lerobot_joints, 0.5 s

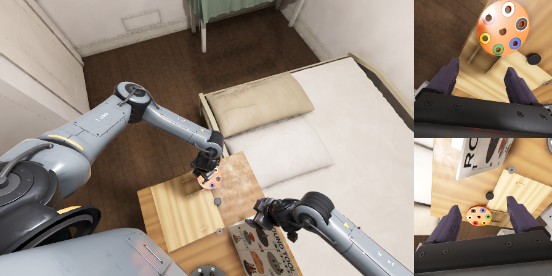R joints 67 40 -103 115 -64 -19 70, 305 -125 263, -11 17 -98, -99 0 11, 80. L joints 55 29 -101 96 -73 -29 -30, 305 155 172, -12 11 -99, -13 -99 -9, 80. Torso joints 746. Base. Camera 204 34 1013, 29 22 -93, 61 -79 0
{"right_j1.pos": 66.5, "right_j2.pos": 39.9, "right_j3.pos": -103.0, "right_j4.pos": 115.0, "right_j5.pos": -63.7, "right_j6.pos": -18.8, "right_j7.pos": 69.7, "right_grip.pos": 85, "left_j1.pos": 55.0, "left_j2.pos": 29.1, "left_j3.pos": -100.9, "left_j4.pos": 95.9, "left_j5.pos": -73.4, "left_j6.pos": -29.3, "left_j7.pos": -30.3, "left_grip.pos": 85, "t1.pos": 746.3, "forward.pos": 0.0, "left.pos": 0.0, "turn_left.pos": 0.0}

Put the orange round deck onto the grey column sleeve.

{"right_j1.pos": 54.3, "right_j2.pos": 24.4, "right_j3.pos": -102.1, "right_j4.pos": 96.8, "right_j5.pos": -50.3, "right_j6.pos": -24.2, "right_j7.pos": 79.3, "right_grip.pos": 85, "left_j1.pos": 50.6, "left_j2.pos": 29.9, "left_j3.pos": -91.9, "left_j4.pos": 79.9, "left_j5.pos": -71.3, "left_j6.pos": -19.5, "left_j7.pos": -9.0, "left_grip.pos": 85, "t1.pos": 746.4, "forward.pos": -0.3, "left.pos": -0.1, "turn_left.pos": 0.0}
